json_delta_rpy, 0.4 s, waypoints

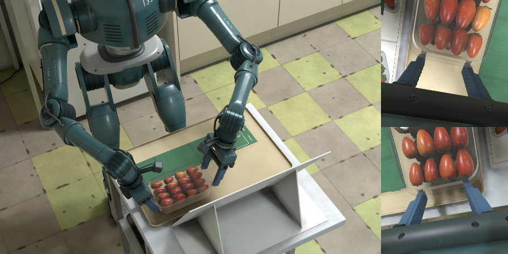R 599 -128 827, -4 35 -94, 100 8 -1, 64. L 584 74 831, 3 -34 -94, -100 -8 0, 64. Base. Camera 1726 -386 2326, -65 23 -72, 37 93 -4

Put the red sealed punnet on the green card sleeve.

{"right": {"position": {"x": -40.9, "y": 33.3, "z": 16.1}, "rotation": {"roll": 0.4, "pitch": -0.1, "yaw": -13.6}}, "left": {"position": {"x": 3.6, "y": 21.7, "z": 16.6}, "rotation": {"roll": -0.5, "pitch": -0.1, "yaw": -13.6}}}
